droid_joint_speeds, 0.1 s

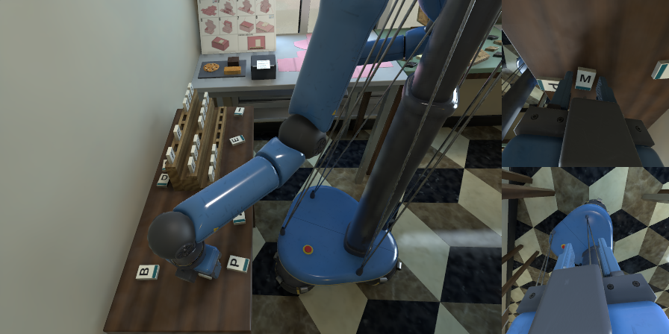R joints -6 -40 114 0 -70 35, 186 -204 804, 7 1 -100, -48 -87 -4, 44. L joints 67 14 80 5 -103 30, 257 588 878, 2 -17 -98, 99 11 0, 44. Torso joints 787. Base. Camera 26 763 1489, 32 -60 -73, -91 -42 -5

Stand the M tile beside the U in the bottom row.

[0.00, 0.00, 0.00, 0.00, 0.00, 0.00, 0.54, 0.00, 0.00, -0.12, 0.00, 0.11, -0.01, 0.54, 0.000, 0.000, 0.000, 0.00]
